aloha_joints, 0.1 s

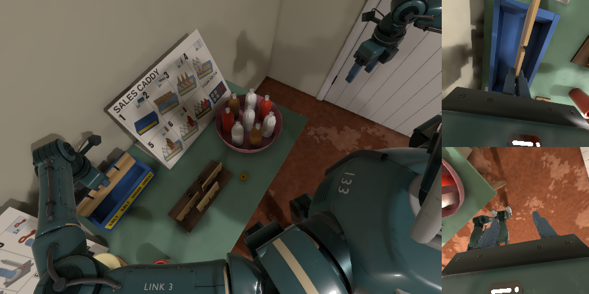R joints 116 76 -104 120 -79 97 -136, 367 -333 231, 1 0 -100, 0 -100 0, 70. L joints 103 65 -116 67 101 -79 -62, 493 521 126, 1 -1 -100, -88 -47 -1, 5. Torso joints 406. Base. Camera 121 276 762, 41 -18 -89, -49 -87 -5
[1.800, 1.135, -2.022, 1.174, 1.763, -1.375, -1.086, 0.04, 2.028, 1.326, -1.809, 2.091, -1.378, 1.687, -2.379, 0.64, 0.406, 0.000, 0.000, 0.000]

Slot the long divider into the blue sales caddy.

[1.818, 1.123, -2.063, 1.161, 1.787, -1.359, -1.095, 0.00, 2.028, 1.325, -1.808, 2.089, -1.377, 1.688, -2.380, 0.64, 0.405, 0.000, 0.000, 0.000]
